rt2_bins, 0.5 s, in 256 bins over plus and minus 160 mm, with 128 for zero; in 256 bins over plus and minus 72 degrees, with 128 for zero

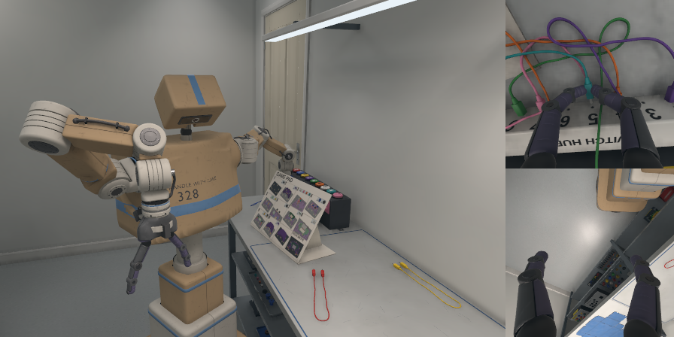R 338 -319 270, 0 0 -100, 0 100 0, 126, tips 0 -74 146, 0 74 147. L -98 704 30, 0 0 -100, -82 57 -1, 4, tips 0 9 144, 0 -11 145. Base. Camera 969 -683 699, -66 71 -25, 73 68 0

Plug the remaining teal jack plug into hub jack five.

0 128 128 128 128 128 128 0 128 128 128 128 128 128 133 137 128 128 128 128 255 128 128 128 128 128 128 128 128 128
